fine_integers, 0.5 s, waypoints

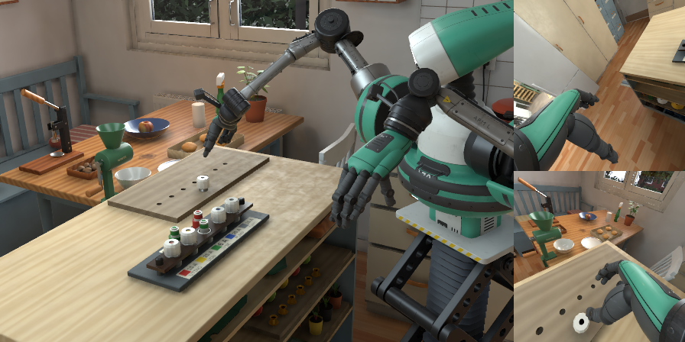R 338 -658 132, 36 -23 -90, -54 -84 0, 56, tips 15 11 125, 24 82 126, 6 82 126, -10 41 66, -21 39 59. L 443 171 298, 0 0 -100, -100 0 0, 96, tips 15 12 123, 21 -106 124, 4 -106 125, -13 -107 122, -28 -104 102. Base. Camera 1062 881 747, -46 -80 -38, -86 51 -2
33753,-65841,13206,28326,-8254,6422,5557,1521,1129,12460,2401,8204,12561,643,8169,12586,-987,4054,6619,-2136,3933,5943,44293,17056,29788,22215,-22205,2,9600,1507,1200,12308,2107,-10566,12423,401,-10620,12530,-1251,-10690,12154,-2811,-10438,10221,0,0,0

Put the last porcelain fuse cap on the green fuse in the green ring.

33171,-68325,8325,30980,-5206,-92,5543,1523,1101,12460,2397,8170,12560,640,8176,12583,-988,4055,6634,-2130,3956,5976,44285,17038,29794,22215,-22206,-1,9600,1507,1200,12308,2107,-10565,12424,401,-10619,12530,-1251,-10690,12154,-2811,-10438,10221,0,2,0
